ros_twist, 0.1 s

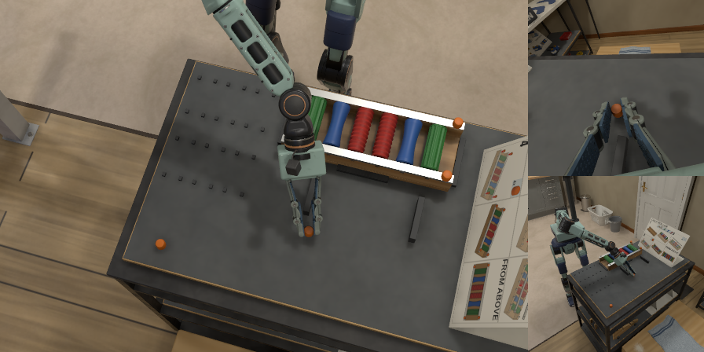R 717 291 59, 65 36 -67, 49 -87 0, 20. Camera 1131 452 1485, -32 -19 -93, -39 92 -6

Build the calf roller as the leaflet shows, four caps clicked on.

twist: {linear: {x: -0.079, y: -0.052, z: 0.145}, angular: {x: 0.00, y: 0.00, z: -0.09}}
gripper: {position: 0.009}
